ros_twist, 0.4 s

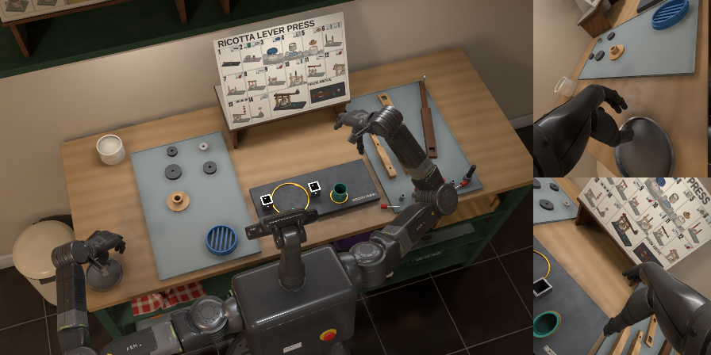R 486 -357 182, 0 0 -100, 97 26 0, 96, tips 15 -12 123, 21 106 124, 4 106 125, -13 107 122, -28 104 102. L 416 435 36, 0 0 -100, -64 77 0, 39, tips 15 -19 125, 24 -73 126, 7 -73 126, -10 -40 66, -21 -39 59. Base. Camera -415 263 1708, 48 -18 -86, -34 -94 1

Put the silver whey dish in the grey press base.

right_twist: {linear: {x: 0.000, y: 0.000, z: 0.000}, angular: {x: 0.00, y: 0.00, z: 0.00}}
right_gripper: {position: 0.096}
right_thumb: {thumb_x: 0.000, thumb_y: 0.000, thumb_z: 0.000}
right_index: {index_x: 0.000, index_y: 0.000, index_z: 0.000}
right_middle: {middle_x: 0.000, middle_y: 0.000, middle_z: 0.000}
right_ring: {ring_x: 0.000, ring_y: 0.000, ring_z: 0.000}
right_little: {little_x: 0.000, little_y: 0.000, little_z: 0.000}
left_twist: {linear: {x: -0.003, y: 0.000, z: -0.036}, angular: {x: 0.00, y: 0.00, z: 0.00}}
left_gripper: {position: 0.021}
left_thumb: {thumb_x: 0.000, thumb_y: -0.018, thumb_z: 0.000}
left_index: {index_x: 0.000, index_y: 0.013, index_z: 0.000}
left_middle: {middle_x: 0.000, middle_y: 0.013, middle_z: 0.000}
left_ring: {ring_x: 0.000, ring_y: 0.000, ring_z: 0.000}
left_little: {little_x: 0.000, little_y: 0.000, little_z: 0.000}
cmd_vel: {linear: {x: 0.000, y: 0.000}, angular: {z: 0.000}}
